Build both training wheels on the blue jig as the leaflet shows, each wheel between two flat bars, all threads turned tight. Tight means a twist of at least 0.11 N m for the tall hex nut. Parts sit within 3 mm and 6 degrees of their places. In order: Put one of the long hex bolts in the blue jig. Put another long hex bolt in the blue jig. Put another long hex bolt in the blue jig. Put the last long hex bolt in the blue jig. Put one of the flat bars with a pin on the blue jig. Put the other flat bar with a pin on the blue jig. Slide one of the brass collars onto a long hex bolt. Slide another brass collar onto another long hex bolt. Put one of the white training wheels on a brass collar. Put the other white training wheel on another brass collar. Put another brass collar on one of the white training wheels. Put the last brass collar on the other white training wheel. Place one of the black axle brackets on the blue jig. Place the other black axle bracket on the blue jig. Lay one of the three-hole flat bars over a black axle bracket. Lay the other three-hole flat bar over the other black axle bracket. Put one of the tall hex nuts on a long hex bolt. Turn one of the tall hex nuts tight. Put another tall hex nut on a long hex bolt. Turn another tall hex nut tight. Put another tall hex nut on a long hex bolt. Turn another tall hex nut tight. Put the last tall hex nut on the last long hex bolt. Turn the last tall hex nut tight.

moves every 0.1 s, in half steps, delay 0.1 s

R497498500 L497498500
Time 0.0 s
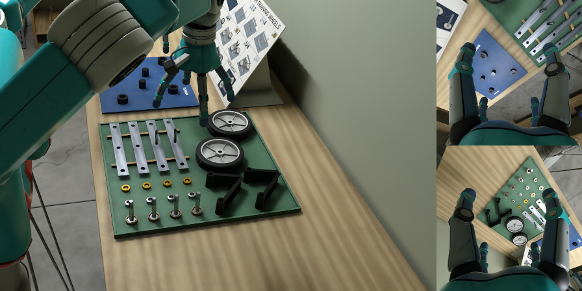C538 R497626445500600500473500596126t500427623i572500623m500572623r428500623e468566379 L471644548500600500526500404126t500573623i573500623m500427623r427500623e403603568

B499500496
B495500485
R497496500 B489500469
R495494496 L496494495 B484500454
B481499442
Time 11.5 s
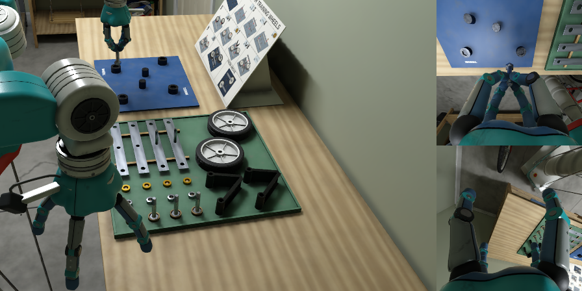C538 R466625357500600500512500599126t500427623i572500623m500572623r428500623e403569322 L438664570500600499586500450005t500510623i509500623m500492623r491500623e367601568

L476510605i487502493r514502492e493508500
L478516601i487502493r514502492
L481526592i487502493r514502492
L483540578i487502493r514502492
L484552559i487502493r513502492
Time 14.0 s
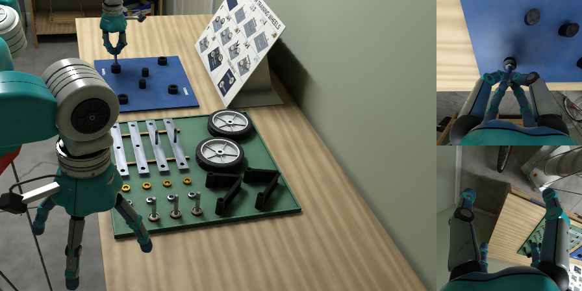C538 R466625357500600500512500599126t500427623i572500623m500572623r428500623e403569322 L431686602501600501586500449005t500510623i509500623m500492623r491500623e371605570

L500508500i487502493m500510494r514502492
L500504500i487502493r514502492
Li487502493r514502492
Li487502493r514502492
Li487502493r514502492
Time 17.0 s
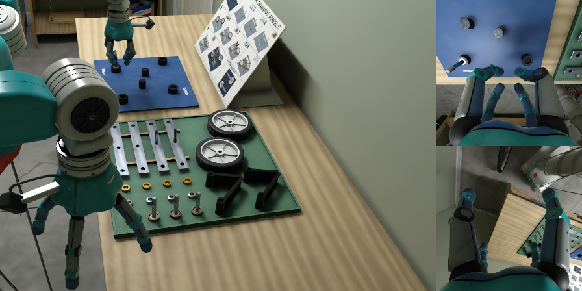C538 R466625357500600500512500599126t500427623i572500623m500572623r428500623e403568322 L441675567501600501586500449029t500521623i521500623m500479623r479500623e370602569

L531498397e552500509
L531498397e562500509
L531498397e570500507
L530498400e580502503
L530498400
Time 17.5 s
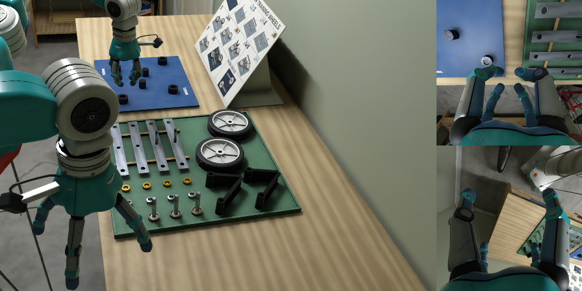C538 R466625357500600500512500599126t500427623i572500623m500572623r428500623e403568322 L449675539501600501586500449029t500521623i521500623m500479623r479500623e385602571

L531498397
L529498398
L529498398
L529498398497498500500
L531498397
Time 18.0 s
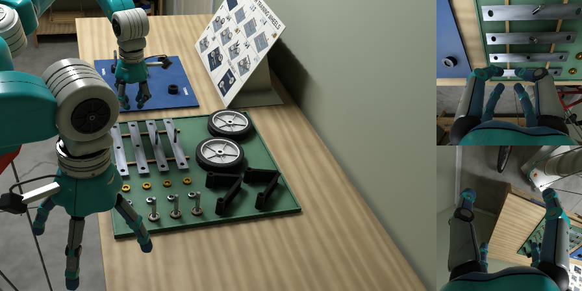C538 R466626357500600500512500599126t500427623i572500623m500572623r428500623e403568322 L458676512501600501586500449029t500521623i521500623m500479623r479500623e412602568

L529498398
L529498398e599502436
L529498398e592500429
L529498398e586502421
L529498398
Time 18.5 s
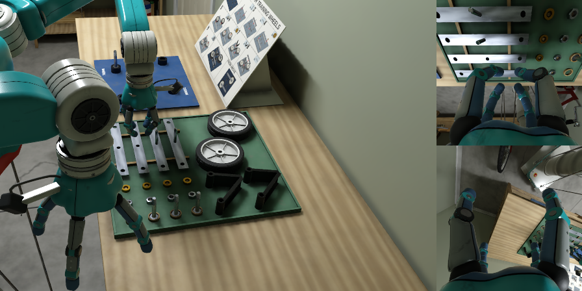C538 R466626357500600500512500599126t500427623i572500623m500572623r428500623e403568322 L466676485500600500586500450029t500521623i521500623m500479623r479500623e439603552

L529496398
L529498398
L529498398
L527500400
L525506406e536510411
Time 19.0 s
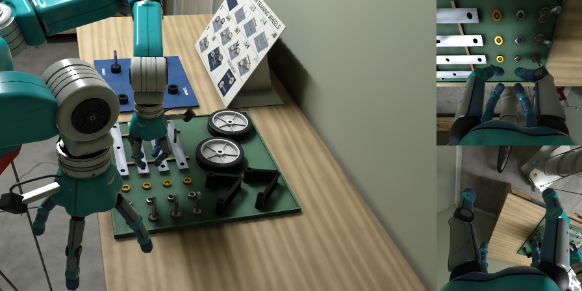C538 R466626357500600500512500599126t500427623i572500623m500572623r428500623e403568322 L474676457500600500586500450029t500521623i521500623m500479623r479500623e457606528

L522516419e528512417
L515524446
L507526472
L501518492
hold
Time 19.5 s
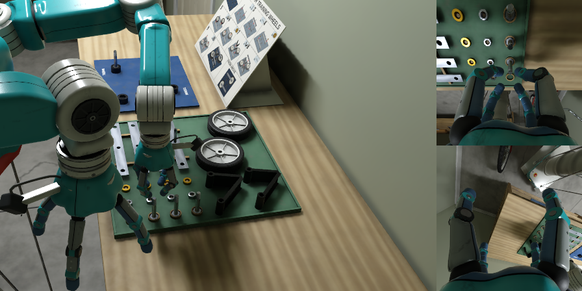C538 R466626357500600500512500599126t500427623i572500623m500572623r428500623e403568322 L478682441500600500586500450029t500521623i521500623m500479623r479500623e464609510

hold
hold
hold
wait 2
L497510500
L497524500
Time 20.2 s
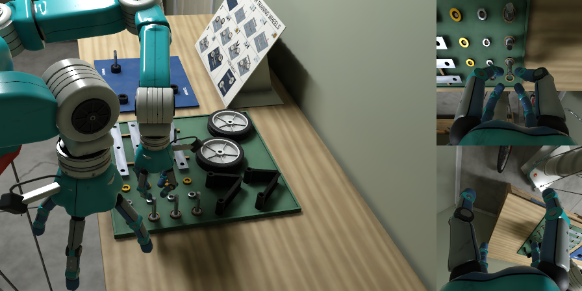C538 R466626357500600500512500599126t500427623i572500623m500572623r428500623e403568322 L478682441501600500586499450029t500521623i521500623m500479623r479500623e464610510

L498530501
L498526501
L497522500
L497516500
L498508501
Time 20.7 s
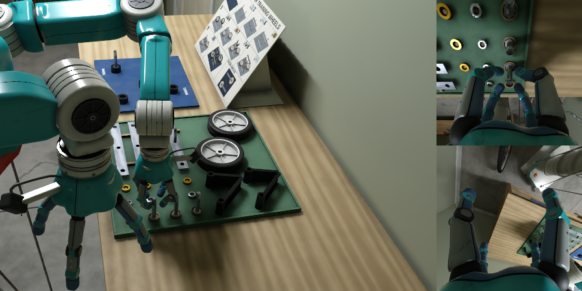C538 R466626357500600500512500599126t500427623i572500623m500572623r428500623e403568322 L478690441501600500586499450029t500521623i521500623m500479623r479500623e465614509

hold
hold
Lt500496500i495500500m500504500r505500500
Lt500495500r506500500
Lt500495500i494500500m500504500
Lt500495500i494500500m500505500r506500500
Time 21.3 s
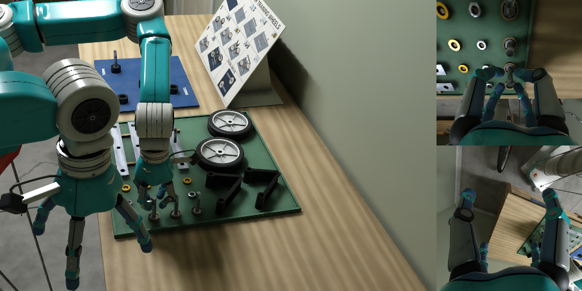C538 R466626357500600500512500599126t500427623i572500623m500572623r428500623e403568322 L478690441501600500586499450024t500519623i519500623m500481623r481500624e465615509

Lt500495500i494500500r506500500
Lt500495500i494500500m500505500r506500500
Lt500495500i494500499m500505500r506500499
Lt500495500i494500499m500505500r506500499
Lt500495500i494500500m500505500r506500500
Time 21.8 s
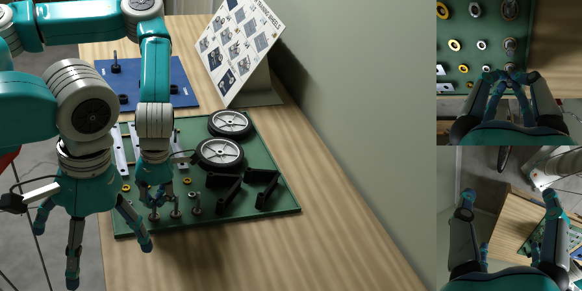C538 R466626357500600500512500599126t500427623i572500623m500572623r428500623e403568322 L478690441501600500586499450011t500511623i511500624m500487623r489500624e465615509

Lt500500499i499500500m500505500r501500500
Lt500498499i496500498m500503499r504500498
Lt500494496i491500494m500507495r510500494
Lt500490495i486500492m500511493r515500492
Lt500489494i485500491m500513492r516500491
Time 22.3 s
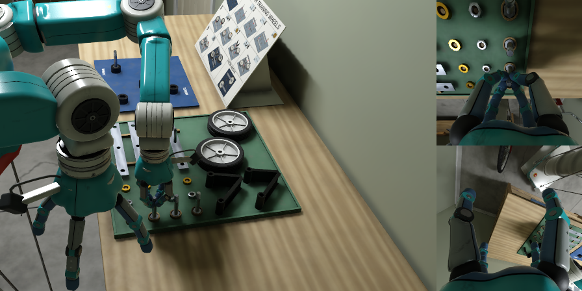C538 R466626357500600500512500599126t500427623i572500623m500572623r428500623e403568322 L478690441501600500586499450007t500510623i510500624m500490624r490500624e465615509

Lt500490495
Lt500491495r515500491
hold
hold
L497484500
L497468500
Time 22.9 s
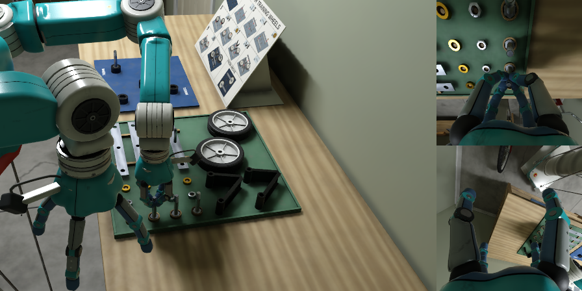C538 R466626357500600500512500599126t500427623i572500623m500572623r428500623e403568322 L478690441501600500586499450005t500509623i509500623m500490623r491500624e465615509

L498448501
L498436501
L496428505
L494430515
L485438544
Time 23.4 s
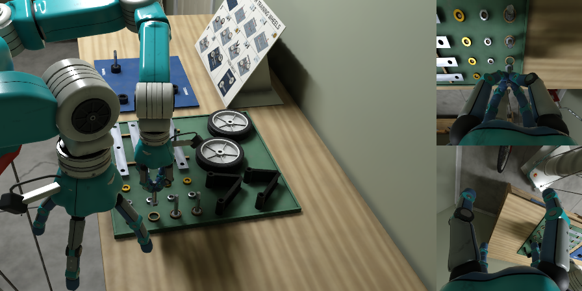C538 R466626357500600500512500599126t500427623i572500623m500572623r428500623e403568322 L478678442501600500586499450005t500509623i509500623m500490623r491500624e463608511

L477450572
L471464592e460474587
L467474602e451478594
L466480605501500502500
L466486605
